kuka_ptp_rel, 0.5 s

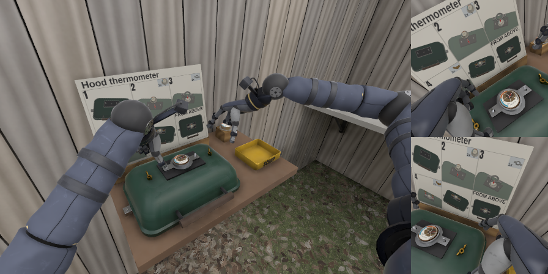R joints 118 71 -110 107 91 -50 54, 566 -286 151, 6 45 -89, 99 -13 0, 96, tips 15 -12 123, 24 105 124, 6 106 125, -10 40 66, -22 39 60. L joints 77 10 -57 87 50 -85 53, 600 -67 138, -3 -24 -97, -96 26 -3, 46, tips 15 -6 120, 16 -90 122, 6 -43 78, -10 -40 66, -22 -39 59. Torso joints 620. Camera 181 141 486, 62 -58 -53, -67 -74 2

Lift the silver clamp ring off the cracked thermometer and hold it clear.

L: GRIP(95.8)
L: SET_thumb({thumb_x 0.0, thumb_y 13.1, thumb_z 0.5})
L: SET_index({index_x 5.7, index_y -12.0, index_z 0.1})
L: SET_middle({middle_x 0.4, middle_y -61.1, middle_z 34.8})
